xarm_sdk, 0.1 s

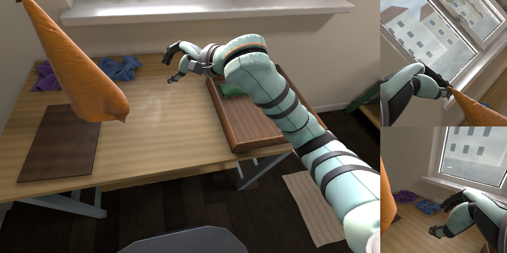R 555 -39 206, 18 63 -76, 95 8 29, 43, tips 13 11 105, 18 67 105, 3 67 106. L 541 172 381, 53 -24 -82, -79 21 -57, 0, tips 13 -35 105, 20 -42 105, 4 -38 105. Base. Camera 200 -15 491, 53 -14 -84, -18 -98 5
right.set_servo_cartesian([555.3, -39.3, 206.4, 159.2, -35.6, 107.4])
right.set_gripper_position(458)
right.move_thumb(12.7, 11.3, 104.7)
right.move_index(17.7, 67.3, 105.2)
right.move_middle(3.2, 67.4, 105.6)
left.set_servo_cartesian([541.1, 172.3, 381.4, -144.8, -4.5, -108.1])
left.set_gripper_position(0)
left.move_thumb(12.8, -35.2, 105.2)
left.move_index(19.7, -41.7, 105.4)
left.move_middle(4.3, -38.1, 104.8)
base.move(0.0, 0.0, 0.0)

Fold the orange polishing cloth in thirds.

right.set_servo_cartesian([555.3, -39.4, 206.4, 159.2, -35.5, 107.5])
right.set_gripper_position(460)
right.move_thumb(12.9, 11.5, 104.7)
right.move_index(17.7, 67.5, 105.3)
right.move_middle(3.2, 66.6, 105.5)
left.set_servo_cartesian([541.2, 172.3, 381.5, -144.8, -4.5, -108.1])
left.set_gripper_position(4)
left.move_thumb(14.1, -50.7, 99.3)
left.move_index(17.0, -32.3, 101.7)
left.move_middle(4.3, -34.0, 102.5)
